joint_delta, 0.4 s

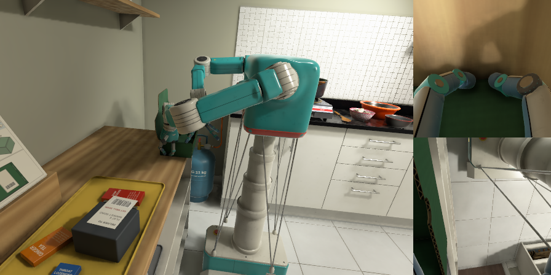R joints 86 21 -96 103 -88 60 138, 295 10 870, -19 11 -98, -72 66 21, 126, tips 0 -105 99, 104 0 101, 0 103 101, -102 0 102. L joints 62 33 -76 92 -114 71 114, 449 88 821, 8 -13 -99, 74 67 -3, 23, tips 0 18 124, 18 0 123, 0 -18 123, -19 0 124. Torso joints 485. Base. Camera 201 1055 1303, 7 -93 -37, -99 -10 7

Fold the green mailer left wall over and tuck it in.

R464469490406590555421500t500500499i501500498m500502498r501500501 L499498500491503498493499t500499499i500500500m500501500r500500500 B500500500
